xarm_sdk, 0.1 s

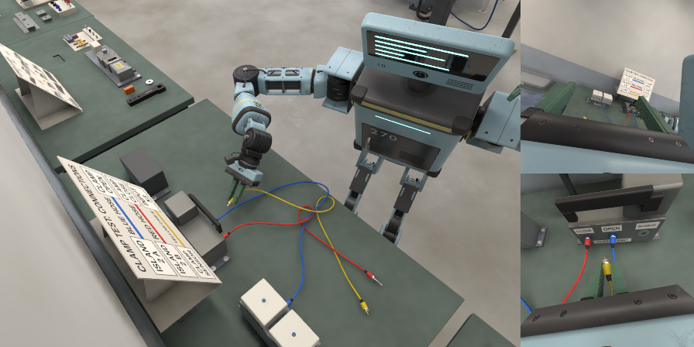R 566 -384 109, 66 -9 -74, -12 -99 1, 14. L 283 262 523, 92 -37 -7, -36 -92 17, 110. Base. Camera 1072 82 1025, -53 -37 -76, -53 85 -4
right.set_servo_cartesian([566.1, -383.8, 108.7, 179.5, -42.1, -6.6])
right.set_gripper_position(106)
left.set_servo_cartesian([283.3, 262.4, 522.9, 112.4, -79.5, 45.9])
left.set_gripper_position(850)
base.move(0.0, 0.0, 0.0)

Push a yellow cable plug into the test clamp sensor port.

right.set_servo_cartesian([572.6, -438.8, 84.7, 178.9, -42.4, -12.2])
right.set_gripper_position(3)
left.set_servo_cartesian([283.5, 262.4, 522.9, 112.5, -79.5, 45.8])
